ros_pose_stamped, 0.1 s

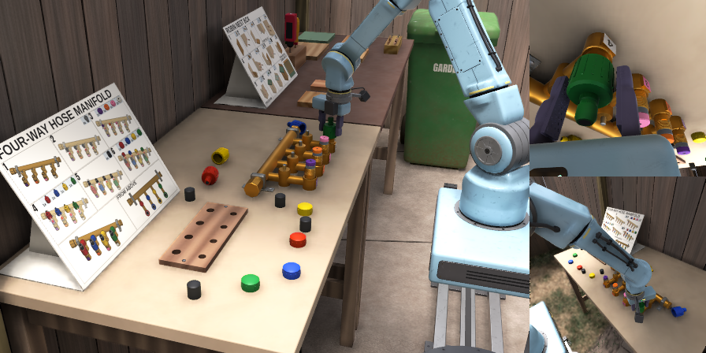R 471 -195 68, 1 0 -100, -90 45 -1, 47. Camera 204 1311 662, 27 -86 -44, -95 -30 0
pose: {position: {x: 0.4710, y: -0.1947, z: 0.0681}, orientation: {x: -0.527, y: 0.850, z: -0.003, w: 0.001}}
gripper: {position: 0.0466}

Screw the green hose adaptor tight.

pose: {position: {x: 0.4691, y: -0.2055, z: 0.0681}, orientation: {x: -0.713, y: 0.701, z: -0.003, w: 0.002}}
